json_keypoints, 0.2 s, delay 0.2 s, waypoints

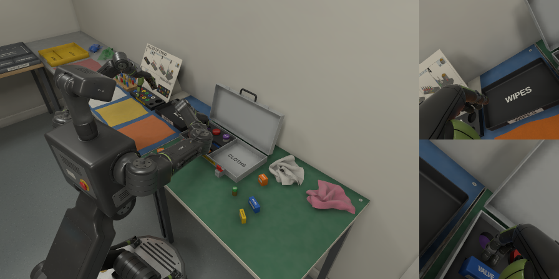R 622 44 42, 0 -1 -100, 98 -19 0, 32, tips 15 23 124, 24 71 125, 7 70 125, -10 41 64, -21 39 59. L 514 301 246, 0 0 -100, -100 0 0, 96, tips 15 12 123, 21 -106 124, 4 -106 125, -13 -107 122, -28 -104 102. Base. Camera -298 -767 937, 61 49 -62, 61 -79 -2
{"right": {"points": [622.1, 44.9, 161.9, 596.7, 49.0, 41.8, 648.0, 38.8, 42.0], "thumb": [14.7, 23.2, 124.1], "index": [24.2, 70.7, 125.1], "middle": [6.5, 70.2, 125.2], "ring": [-10.1, 40.6, 64.0], "little": [-21.3, 38.6, 58.5]}, "left": {"points": [514.3, 301.6, 365.9, 456.1, 301.4, 246.1, 572.1, 301.4, 245.8], "thumb": [15.0, 12.0, 123.1], "index": [21.1, -105.6, 124.2], "middle": [4.0, -106.2, 125.3], "ring": [-12.6, -106.9, 121.5], "little": [-28.2, -104.4, 102.2]}, "base": [0.0, 0.0, 0.000]}

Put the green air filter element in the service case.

{"right": {"points": [621.2, 45.3, 201.0, 592.6, 49.7, 80.7, 651.1, 37.3, 81.2], "thumb": [14.7, 19.2, 124.1], "index": [24.2, 74.7, 125.1], "middle": [6.5, 74.2, 125.2], "ring": [-10.2, 40.6, 64.7], "little": [-20.8, 38.3, 57.8]}, "left": {"points": [514.3, 301.3, 365.9, 456.2, 301.2, 246.0, 572.2, 301.3, 245.9]}, "base": [0.6, 0.6, 0.000]}
